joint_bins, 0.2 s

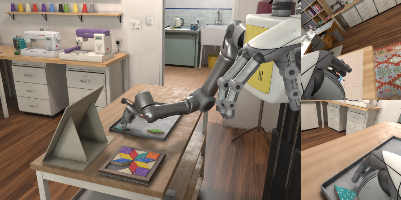R joints 12 22 -25 96 -20 -94 127, 603 -373 25, 47 -2 -88, -4 -100 0, 26, tips 15 21 122, 17 80 123, 7 47 80, -11 43 71. L joints -14 81 56 128 91 -96 27, 404 541 481, 0 0 -100, -100 0 0, 104, tips 9 10 133, 25 -112 135, 7 -113 135, -11 -113 131. Torso joints 823. Base. Camera 645 952 651, -13 -93 -35, -99 14 0

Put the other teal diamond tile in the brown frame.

128 128 128 127 128 129 129 65 128 128 128 128 128 128 128 128 128 128 128 128 128 128 128 128 128 128 128 255 128 128 128 128 128 128 128 128 128 128 128 128 128 128 128 128
